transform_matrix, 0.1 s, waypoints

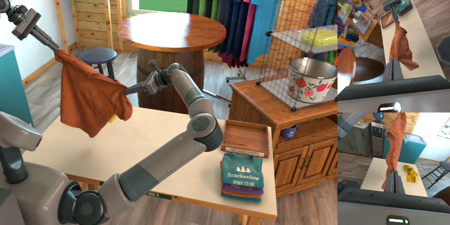R 615 -160 362, 8 87 -49, 100 -5 9, 3. L 607 163 532, 34 -55 -76, -90 4 -43, 3. Base. Camera -510 -613 1045, 81 19 -55, 24 -97 2
right matrix: -0.050 0.995 0.085 0.615 0.497 -0.049 0.866 -0.160 0.866 0.086 -0.492 0.362; gripper: 0.003
left matrix: -0.265 -0.903 0.339 0.607 -0.833 0.038 -0.551 0.163 0.485 -0.429 -0.762 0.532; gripper: 0.003
base: 0.000 0.000 0.000

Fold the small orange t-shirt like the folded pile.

right matrix: -0.156 0.978 0.141 0.605 0.666 -0.002 0.746 -0.175 0.730 0.210 -0.650 0.409; gripper: 0.005
left matrix: -0.276 -0.901 0.334 0.597 -0.832 0.050 -0.553 0.174 0.481 -0.430 -0.764 0.505; gripper: 0.001
base: 0.000 0.001 0.000
